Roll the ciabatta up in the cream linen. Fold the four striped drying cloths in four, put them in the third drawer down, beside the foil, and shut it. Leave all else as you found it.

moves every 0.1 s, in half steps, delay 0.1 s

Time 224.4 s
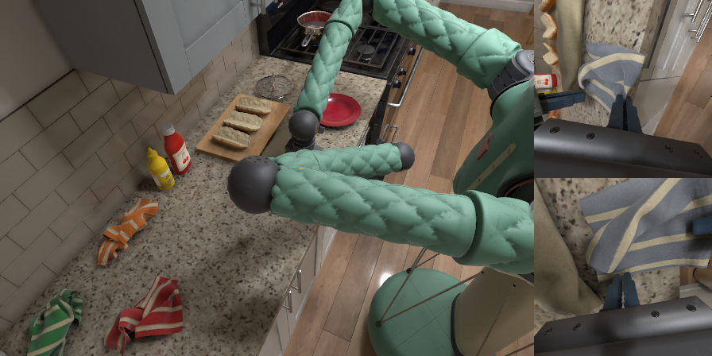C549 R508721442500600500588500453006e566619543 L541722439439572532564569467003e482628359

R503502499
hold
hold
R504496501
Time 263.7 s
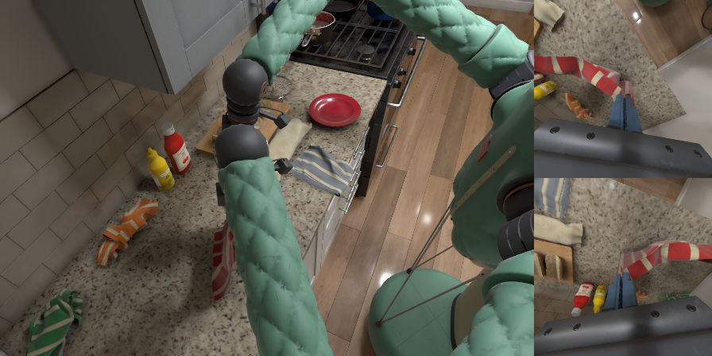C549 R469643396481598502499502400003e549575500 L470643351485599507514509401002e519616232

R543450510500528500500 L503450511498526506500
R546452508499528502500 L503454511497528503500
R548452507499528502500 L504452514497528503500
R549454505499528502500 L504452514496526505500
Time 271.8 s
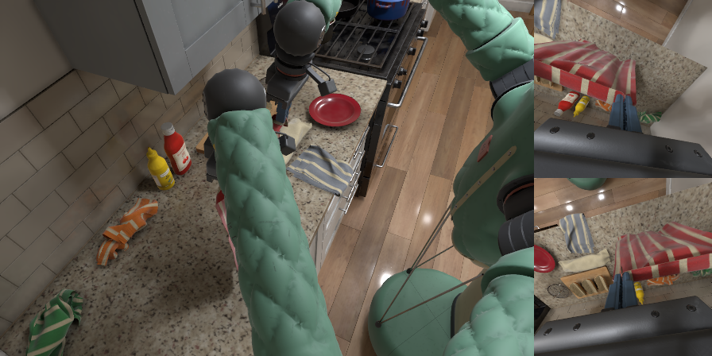C549 R493621401481598510454500411003e568555504 L468621353482598510468504405003e516609236

hold
hold
hold
hold
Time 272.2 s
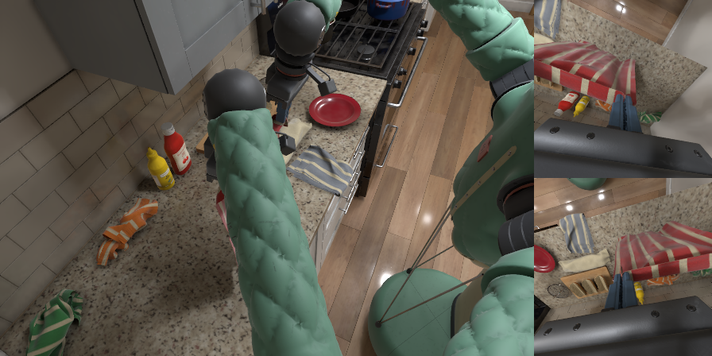C549 R493621401481598510454500411003e568555504 L468621353482598510468504405003e516609236

R515504499 L514502494
R528510492 L526510490
R539520483 L539520483
R545530479 L544530481
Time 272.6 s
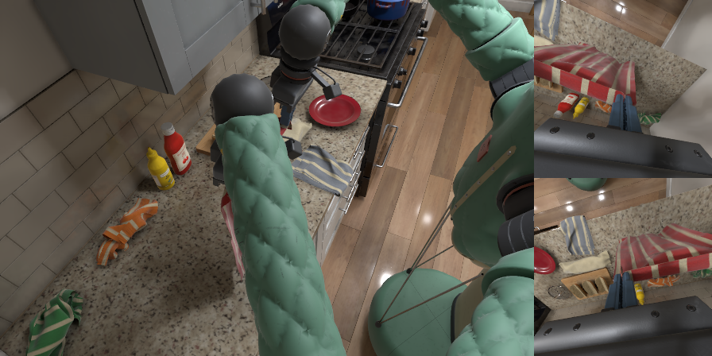C549 R498624398481598510453500411003e568555504 L473624351482598510468503405003e519611233

R535540484501502498500 L537538484500498500500
R520546492 L521544492e512518483
R504552501 L504552501
R493558508 L493558508
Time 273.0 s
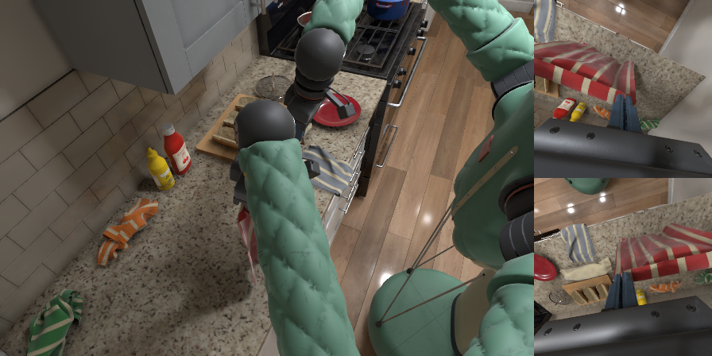C549 R502634396482598510453501412003e565557503 L477634349482598510469504405003e522615229

R487562513e472530495 L486560512
R486558512 L484556512
R483552513 L482552511
R481546513 L479548512
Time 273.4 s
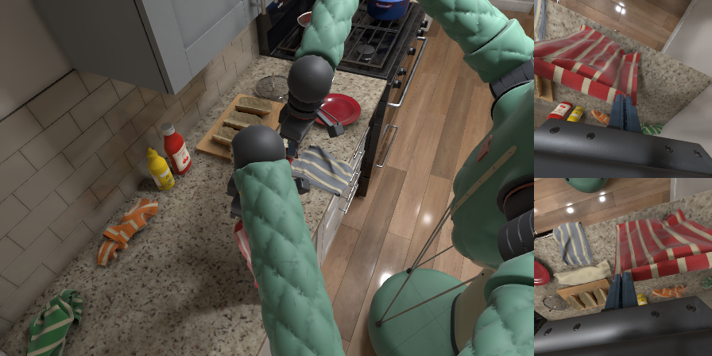C549 R498648398482598510453501412003e561562504 L473648351482598509469503405003e520620229

R476548517 L476546517e479512519
R471546520498500499500 L471544520498500499500e477508520
R465544523 L466542521e476506524
R463544524 L462542521
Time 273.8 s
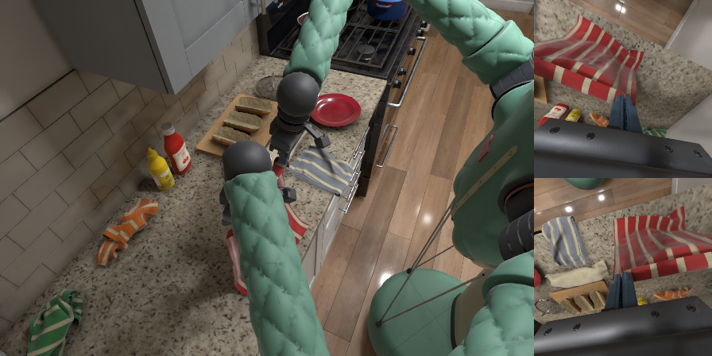C549 R491658402483598509453500412003e557570505 L466658355483598509469503405003e517621233

R461540523501502498500 L461540523
R461538523 L462538521500500500500
R459538525500500500500 L459538523
R460538525e475538498 L459538525498500499500
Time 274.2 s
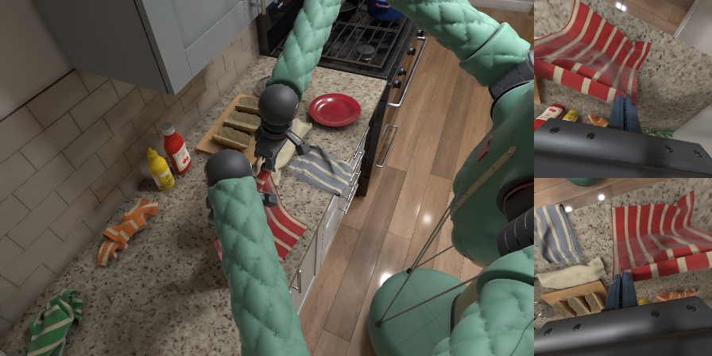C549 R481668407484598509453501412003e552577506 L456668360483598509469504405003e511624238

R460538525500500500500e476536496 L459536525
R460538525e474542496 L460536525
R459536525e474544496 L461536523500500500500
R460538525498502499500e474544496 L461538523
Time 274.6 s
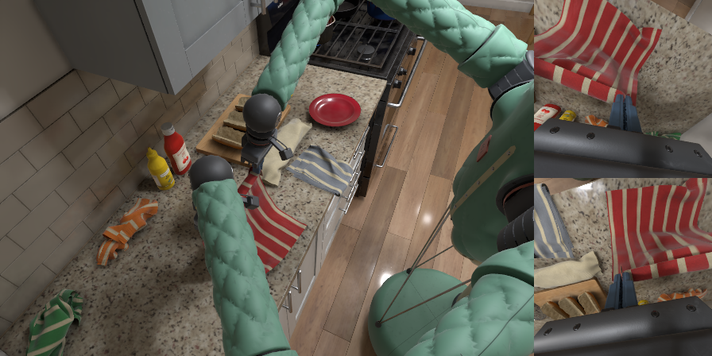C549 R472677412485598509453501412003e549583507 L447677365484598508469503405003e505626245

R461538523 L462538521
R461538523500500500500 L462538521
R460538525 L459538523
R463538524 L461536523
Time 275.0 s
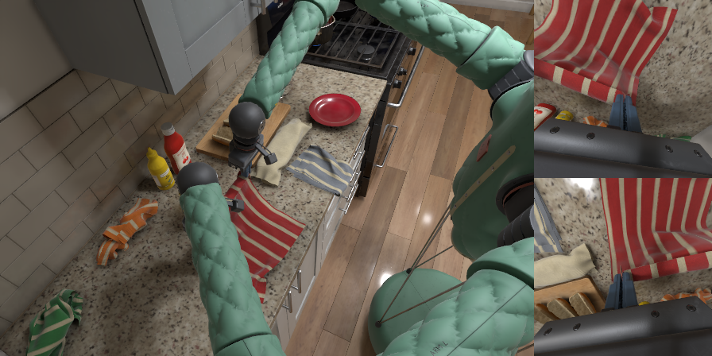C549 R462686417486599508453500412003e545590507 L437686370485598508469503405003e500629251

R463538524 L461538523e471512543
R460538525 L459536523
R459536525 L459532525
R459532525 L459532525
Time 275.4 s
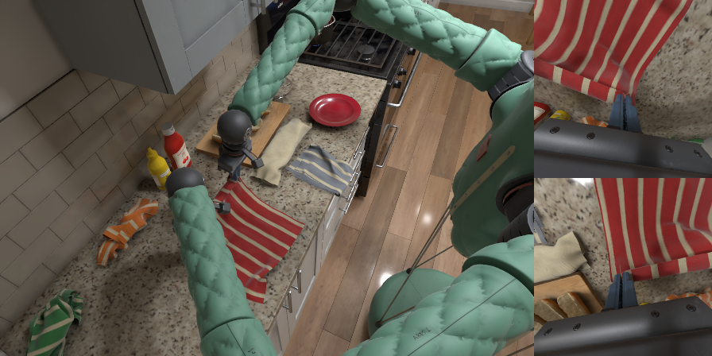C549 R453695422486599508453500412003e542598506 L428695375485598508469503405003e496631259

R459532525 L457532522
R456530526 L457530524
R456528526e477542480 L456528526
R455526528e478540478 L455526528
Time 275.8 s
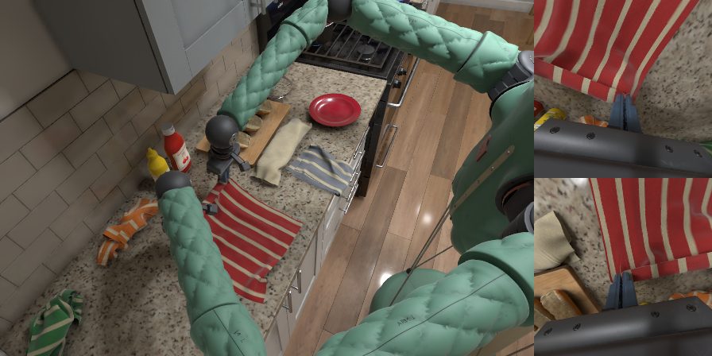C549 R442703427486599508453501412003e539605505 L418703381485598508469503405003e491635267

R455522528 L454520525
R454520527 L454518525e471514564
R454516527 L454518527e472516567
R458514526 L457514524e474518561
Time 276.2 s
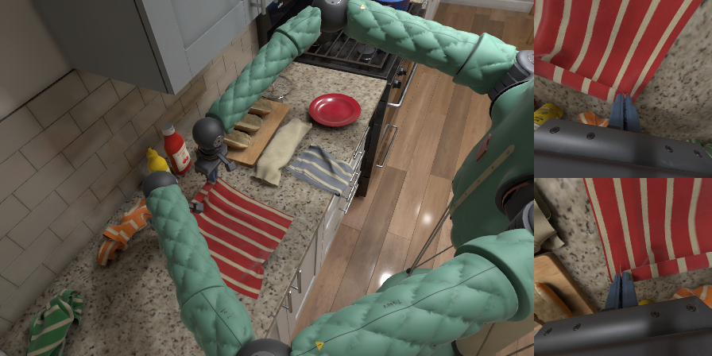C549 R432708433486599508453500412003e536610502 L407708387485598508469503405003e487637277

R466512521 L467510519e481518553
R479502514 L477500512
R494498506 L492498506
R501496503 L499496502
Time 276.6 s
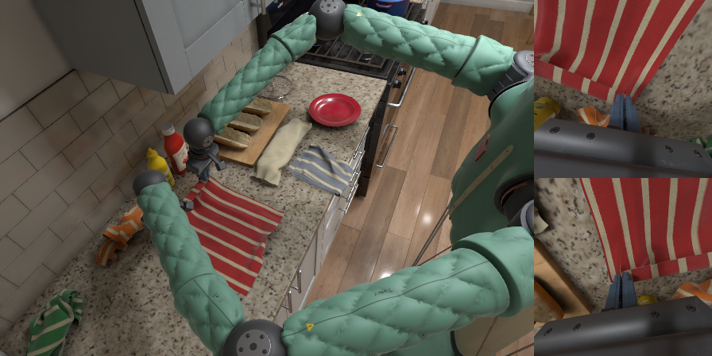C549 R426710436485599508453500412003e534614500 L401710390484598508469503405003e485638282

hold
hold
R504488499 L504488499498500499500
R508476496499500497500 L508476496497500497500
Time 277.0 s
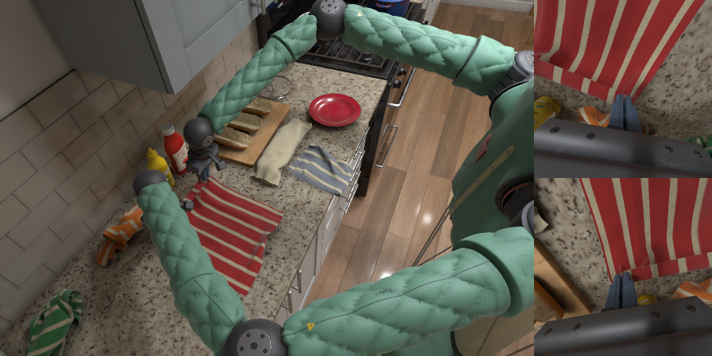C549 R426710436485599508453500412003e534613500 L401710389485598508469503405003e485638283

R512462489497500495500 L514462490497500495500
R518454485497500495500 L519452485497500495500
R523450482497500495500 L524450485496500494500
R524448483496500494500 L528450486496502492500
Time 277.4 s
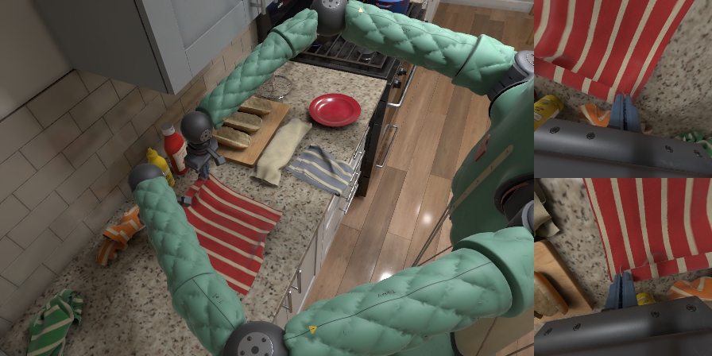C549 R429701433489599506453500412003e536609501 L405701386488599506469502405003e486634280

R528454484496500492500 L528452486496502492500e498486508
R532458485496500492500 L530454484496500492500e498484506
R537456484496500494500 L537456484496500492500e499488502
R539454483496502494500 L540456481496500494500e501492498
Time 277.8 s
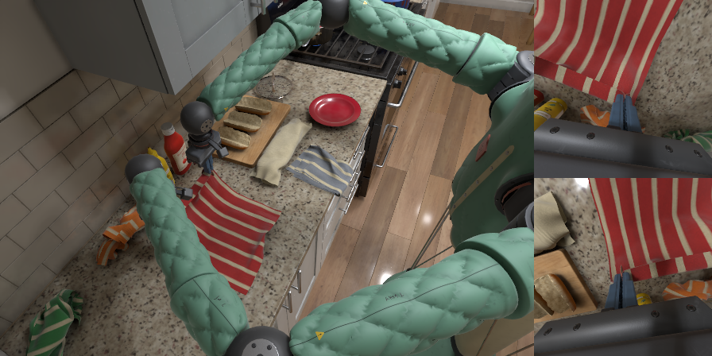C549 R436691428494600503453499412003e538605503 L412691382494600503469501405003e487629276

R545456479498502493500 L544458481496500494500e505490491
R547462477498500493500 L547462479496500492500e505490491
R547474477496500492500 L547472477496500492500
R549484478496500492500 L549482478496500492500
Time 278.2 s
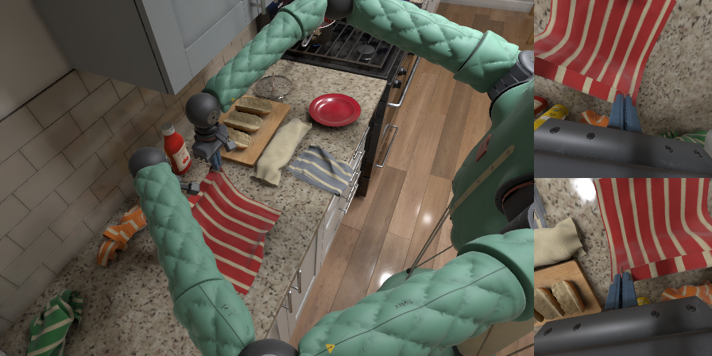C549 R445684424498600501453500412003e540600505 L420684378498600501469500405003e490626270

R547494477496500494500 L549492478496500494500
R549498478497500495500 L550496476497500495500
R549502478497500495500 L549502478497500495500
R547506477497500495500 L547506477497500495500e506506487
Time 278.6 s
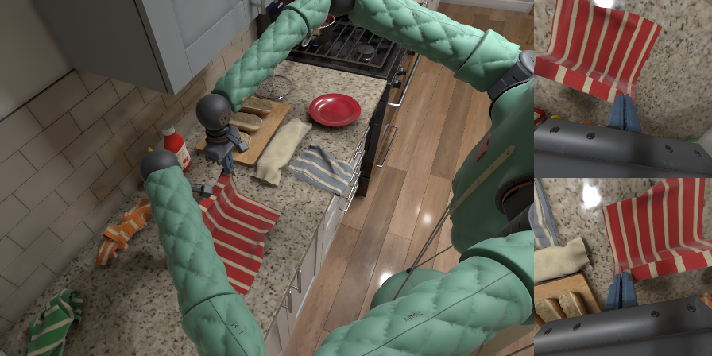C549 R455684418502600499453500412003e542599507 L430684372502600499469499405003e493627263

R539508483e492510491 L537508482e504504493
R529506488499500497500 L527506488499500497500
R514500496 L516500497
hold
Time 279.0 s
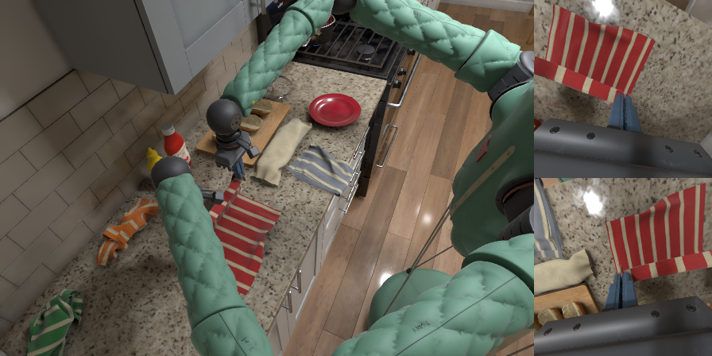C549 R460686415504600498453500412003e542599507 L436686369504600498469499405003e495627260

hold
L502498501
hold
R504496499
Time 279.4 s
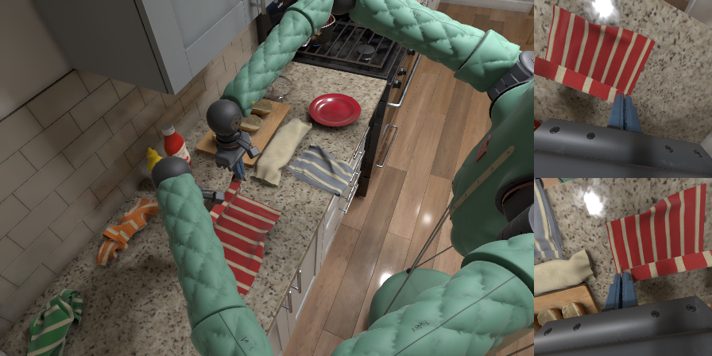C549 R460686416504600498453500412003e542599507 L436686369504600498469499405003e495627260

hold
R503498499 L500496500
hold
hold
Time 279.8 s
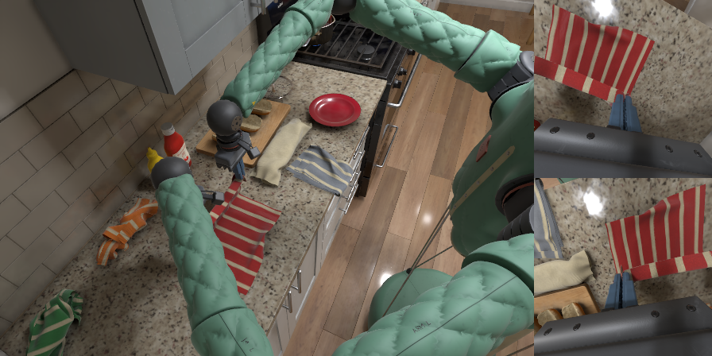C549 R460686415504600498453500412003e542599507 L436686369504600498469499405003e495627260

hold
hold
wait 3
R507488498 L509488499
R514478496 L516478497
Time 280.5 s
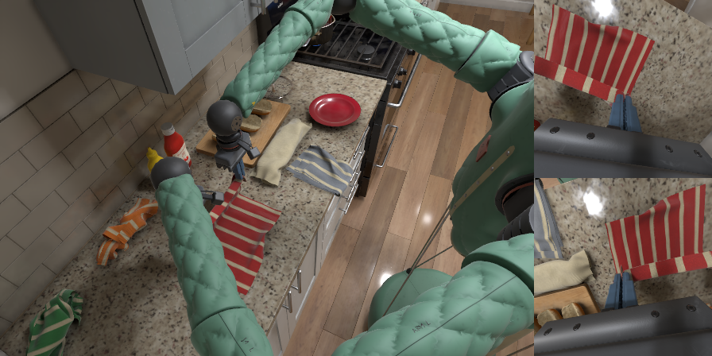C549 R461686415504600498453500412003e542598507 L436686369504600498469499405003e496627259

R523466493501502503500 L523466493501502503500
R530456491503502505500 L531456489503502505500
R533450488503500505500 L533448488503500505500
R533446488503500505500 L535446488503500505500
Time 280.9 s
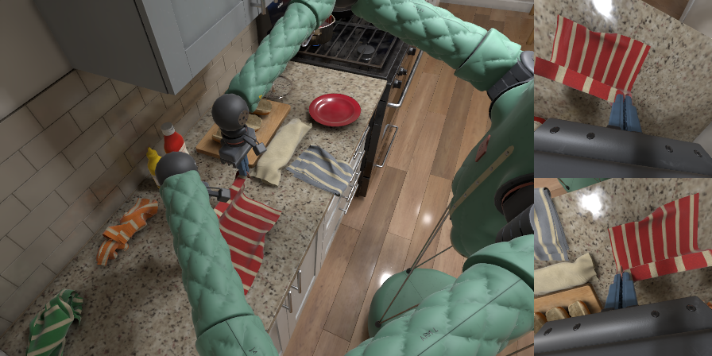C549 R466677413501600499453500412003e545592508 L442677367501600499469500405003e499625254

R533448488503500505500 L533448488503500505500e511486487
R533448489503500505500 L533450488503500505500e514484483
R531450489503500505500 L533448488503500505500
R531450487 L533448488503500505500
